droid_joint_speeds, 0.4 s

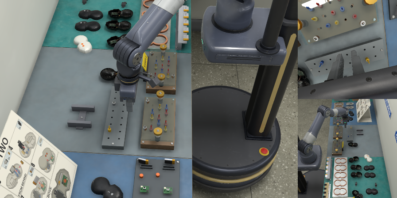R joints -52 59 56 0 64 53, 427 466 902, 0 1 -100, 2 100 1, 19. Torso joints 528. Base. Camera 318 1344 1902, 4 -67 -74, -100 -6 0

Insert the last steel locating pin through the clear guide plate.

[0.31, 0.00, 0.07, 0.00, -0.07, -0.31, 0.82, 0.000, 0.000, 0.000, 0.000]
